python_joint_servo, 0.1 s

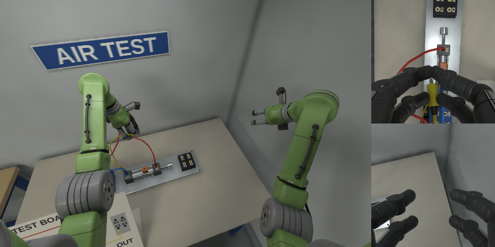R joints 20 -7 67 77 66 -129 120, 585 -296 388, 61 13 -78, 14 -99 -5, 39, tips 18 -28 147, 18 27 146, -18 28 147, -18 -28 147. L joints 12 -1 92 24 74 -147 74, 545 236 326, 8 -22 -97, -94 -35 0, 0, tips 18 3 145, 18 -7 146, -18 -11 146, -18 12 145. Torso joints 836. Base. Camera 106 -2 862, 68 2 -73, 3 -100 0
right.servo_j([0.346, -0.117, 1.168, 1.351, 1.148, -2.248, 2.092])
right.gripper.move(0.039)
right.move_thumb(0.018, -0.028, 0.147)
right.move_index(0.018, 0.027, 0.146)
right.move_middle(-0.018, 0.028, 0.147)
right.move_ring(-0.018, -0.028, 0.147)
left.servo_j([0.213, -0.012, 1.599, 0.420, 1.300, -2.574, 1.286])
left.gripper.move(0.000)
left.move_thumb(0.018, 0.003, 0.145)
left.move_index(0.018, -0.007, 0.146)
left.move_middle(-0.018, -0.011, 0.146)
left.move_ring(-0.018, 0.012, 0.145)
torso.move(0.836)
base.move(0.000, 0.000, 0.000)

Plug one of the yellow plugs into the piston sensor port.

right.servo_j([0.342, -0.112, 1.165, 1.348, 1.143, -2.245, 2.092])
right.gripper.move(0.040)
right.move_index(0.018, 0.028, 0.146)
right.move_middle(-0.018, 0.028, 0.146)
right.move_ring(-0.018, -0.028, 0.146)
left.servo_j([0.215, -0.002, 1.589, 0.419, 1.298, -2.572, 1.284])
left.move_thumb(0.018, -0.021, 0.130)
left.move_index(0.018, 0.027, 0.122)
left.move_middle(-0.018, 0.023, 0.124)
left.move_ring(-0.018, -0.021, 0.125)
base.move(-0.026, -0.033, 0.053)
